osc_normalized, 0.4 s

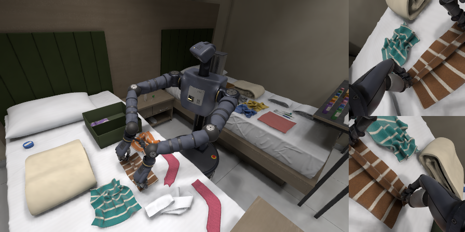R 641 -141 618, -25 -8 -97, 97 -8 -24, 0, tips 15 43 124, 23 53 126, 5 54 124, -13 47 122, -28 49 110. L 689 65 617, -19 18 -96, -91 33 24, 0, tips 17 -39 125, 22 -53 126, 5 -50 126, -13 -47 122, -28 -49 110. Base. Camera 1055 478 1437, -68 -47 -56, -60 79 7

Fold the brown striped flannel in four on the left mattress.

[0.061, -0.015, -0.067, 0.000, 0.060, -0.013, 1.00, 0.000, 0.000, 0.000, 0.000, 0.000, 0.000, 0.000, 0.000, 0.000, 0.000, 0.000, 0.000, 0.000, 0.000, 0.000, 0.066, -0.019, -0.067, 0.011, 0.043, 0.001, 1.00, 0.000, 0.000, 0.000, 0.000, 0.000, 0.000, 0.000, 0.000, 0.000, 0.000, 0.000, 0.000, 0.000, 0.000, 0.000, 0.000, 0.000, 0.000]
